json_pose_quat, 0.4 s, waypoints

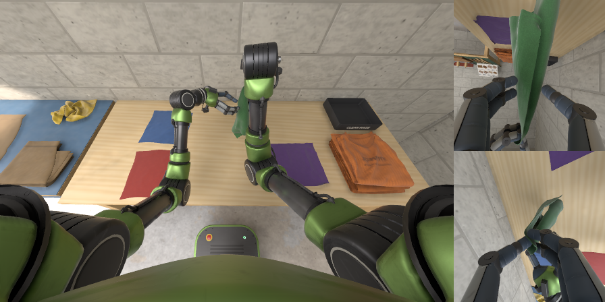R 630 -90 402, 41 -1 -91, -90 15 -40, 0, tips 0 -4 141, 12 5 144, -12 5 144. L 641 -35 302, 4 -91 -41, 100 4 1, 39, tips 0 29 146, 12 -27 147, -12 -27 147. Base. Head 0 58. Camera 104 0 771, 53 0 -85, 0 -100 0
{"right": {"position": [0.630, -0.090, 0.402], "rotation": [0.154, -0.638, 0.742, -0.139], "gripper": 0.000, "thumb": [0.000, -0.004, 0.141], "index": [0.012, 0.005, 0.144], "middle": [-0.012, 0.005, 0.144]}, "left": {"position": [0.641, -0.035, 0.302], "rotation": [0.395, 0.584, 0.603, -0.372], "gripper": 0.039, "thumb": [0.000, 0.029, 0.146], "index": [0.012, -0.027, 0.147], "middle": [-0.012, -0.027, 0.147]}, "base": [0.000, 0.000, 0.000], "head": [0.000, 1.011]}

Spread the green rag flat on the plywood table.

{"right": {"thumb": [0.000, 0.011, 0.133], "index": [0.012, -0.007, 0.138], "middle": [-0.012, -0.007, 0.138]}, "left": {"position": [0.607, -0.064, 0.303], "rotation": [0.396, 0.584, 0.603, -0.372]}}
